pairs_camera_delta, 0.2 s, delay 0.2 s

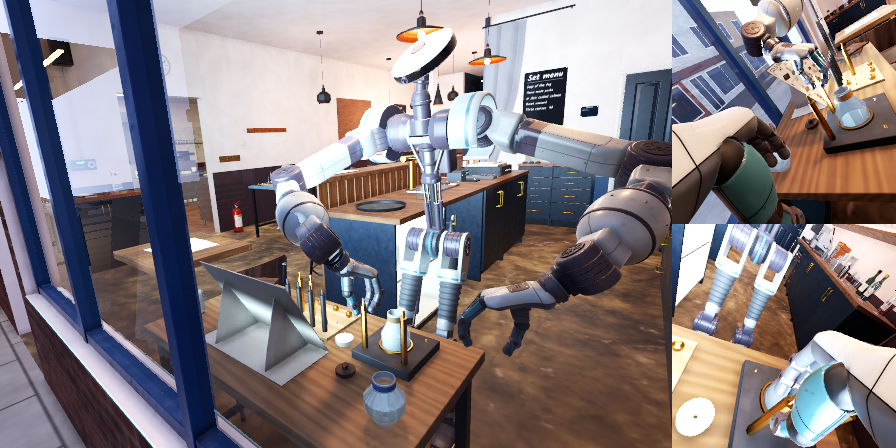R 77 238 1014, 11 97 22, 87 -20 44, 21, tips 21 38 153, 33 79 154, 9 79 154. L 338 261 786, -20 94 27, 96 24 -14, 68, tips 21 -14 153, 34 -102 155, 9 -102 154. Base. Camera 1338, -6 -97 -22

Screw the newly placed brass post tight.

R: position x=+3 y=-1 z=-2 rotation rx=-2.9 ry=-53.0 rz=-11.0 grip=+1 thumb thumb_x=+0 thumb_y=+0 thumb_z=+0 middle middle_x=+0 middle_y=+0 middle_z=+0 | L: position x=+0 y=+0 z=+0 rotation rx=+0.0 ry=+0.0 rz=+0.1 grip=+1 thumb thumb_x=+0 thumb_y=+0 thumb_z=+0 index index_x=+0 index_y=+0 index_z=+0 | base forward=+0 left=+0 turn_left=+0.0
